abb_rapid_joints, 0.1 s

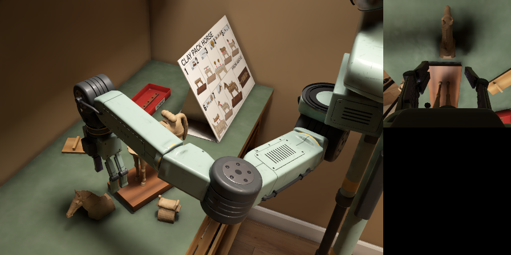R joints -75 99 81 94 79 99 92, 692 245 103, -1 -1 -100, 93 -38 -1, 79. Torso joints 606. Base. Camera 228 809 792, 31 -74 -60, -91 -41 2
MoveAbsJ [-75.4,99.3,80.5,93.7,79.4,99.1,92.2], vmax, fine, tool0;
g_MoveTo 78.5;
Set_torso [606.4];
Set_base [0.0,0.0,0.0];

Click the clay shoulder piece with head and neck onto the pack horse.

MoveAbsJ [-76.0,98.0,81.9,95.2,81.3,97.3,91.8], vmax, fine, tool0;
Set_base [-0.1,0.0,0.0];
